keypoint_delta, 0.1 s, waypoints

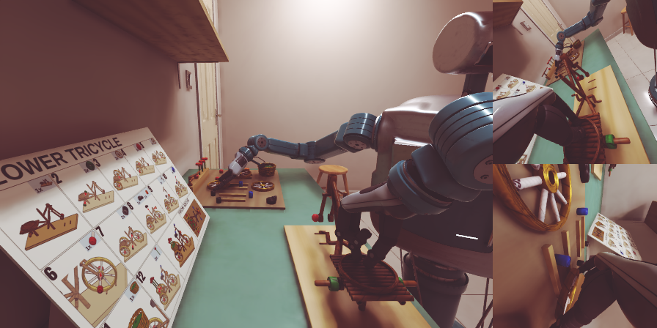R -105 296 844, -74 67 12, -15 1 -99, 71, tips 15 -12 123, 15 106 124, 6 44 74. L 177 229 307, 0 100 0, 49 1 -87, 0, tips 15 -37 124, 16 -56 126, 6 -44 74. Base. Camera 1121, 0 25 97, 100 1 0

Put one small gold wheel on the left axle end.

R500500499499500501500501501t500500500i500499500m500500499 L500505499501499500501499500t500500500i499499501m500500500 B500500500
